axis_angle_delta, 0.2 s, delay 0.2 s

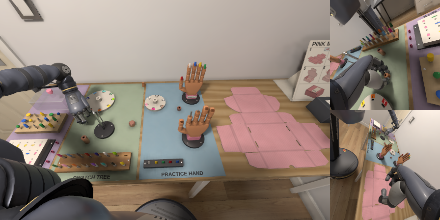R 441 -409 276, 0 0 -100, 8 100 0, 14, tips 17 26 106, 17 67 108, 6 43 74, -10 40 66, -21 39 60. L 361 514 25, 0 0 -100, 63 78 0, 10, tips 15 -34 124, 24 -59 126, 6 -60 125, -10 -41 60, -21 -40 54. Base. Head 19 50. Camera 123 25 551, 61 21 -77, 32 -95 0

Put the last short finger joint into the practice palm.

right position: 0.0 0.0 0.0; gripper: 1.4; thumb: -0.1 0.0 0.0; index: 0.0 -0.1 0.0; middle: 0.0 0.1 -0.1; ring: 0.0 0.0 0.0; little: 0.0 0.0 0.0
left position: 0.2 -0.6 6.9; rotation: -0.02 -0.02 1.00 1.5; gripper: 0.0; thumb: 0.1 -0.5 -0.2; index: -0.1 0.3 -0.1; middle: 0.0 0.2 -0.1; ring: -0.1 -0.1 -0.2; little: 0.0 0.0 -0.1
base: 0.0 0.0 0.0
head: -0.1 0.0
